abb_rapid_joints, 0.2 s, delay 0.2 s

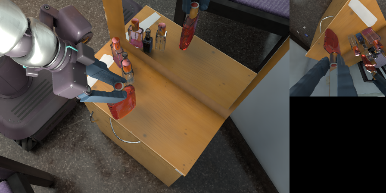R joints -21 18 25 23 21 4 -95, 645 140 159, 34 41 -85, -76 65 0, 25. Torso joints 159. Camera 876 -36 729, -25 31 -92, 78 63 0
MoveAbsJ [-20.6,18.2,24.7,23.3,20.7,4.5,-94.7], vmax, fine, tool0;
g_MoveTo 25.4;
Set_torso [159.2];

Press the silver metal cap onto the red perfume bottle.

MoveAbsJ [-22.4,18.6,26.2,22.9,20.2,4.5,-95.8], vmax, fine, tool0;
g_MoveTo 0.0;
